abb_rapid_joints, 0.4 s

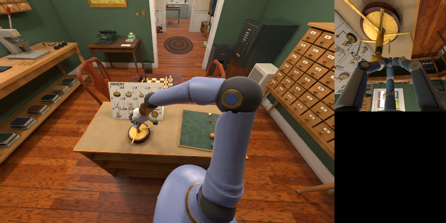R joints 10 27 58 113 -7 26 -91, 415 373 196, 11 52 -84, -74 61 28, 9, tips 0 -12 146, 11 7 146, -11 7 146. Torso joints 516. Base. Camera 18 156 740, 68 4 -74, 6 -100 0
MoveAbsJ [10.1,27.4,57.6,112.5,-7.4,25.5,-91.5], vmax, fine, tool0;
g_MoveTo 9.1;
Set_thumb [0.0,-11.9,145.8];
Set_index [10.9,6.5,145.9];
Set_middle [-11.3,6.6,145.5];
Set_torso [516.3];
Set_base [0.0,0.0,0.0];

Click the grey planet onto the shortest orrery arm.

MoveAbsJ [11.8,31.1,58.4,113.4,-6.9,22.9,-93.5], vmax, fine, tool0;
g_MoveTo 0.0;
Set_thumb [0.0,3.5,137.1];
Set_index [-7.1,-6.5,133.9];
Set_middle [7.4,-3.9,133.4];
Set_base [0.0,-0.1,0.0];
